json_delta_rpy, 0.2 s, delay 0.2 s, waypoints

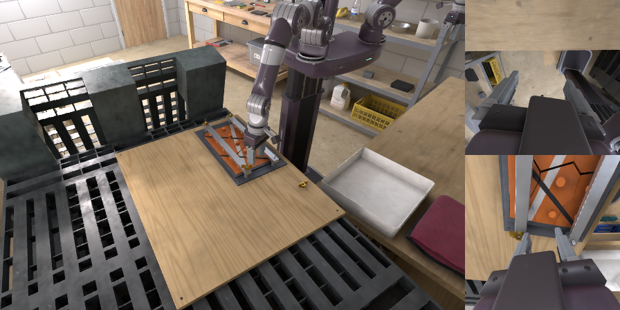R 262 -608 986, 0 0 -100, -36 93 0, 50. L 216 507 1207, 0 0 -100, 0 -100 0, 94. Base. Camera 905 -1067 1672, -66 37 -65, 50 87 -1

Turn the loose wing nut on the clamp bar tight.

{"right": {"position": {"x": 21.3, "y": -3.3, "z": 0.5}, "rotation": {"roll": 0.0, "pitch": -0.1, "yaw": 5.7}, "grip": 0.54}, "left": {"position": {"x": 0.1, "y": 0.2, "z": 0.3}, "rotation": {"roll": -0.1, "pitch": 0.1, "yaw": 0.0}}, "base": {"forward": 0.2, "left": 0.5, "turn_left": 0.0}}
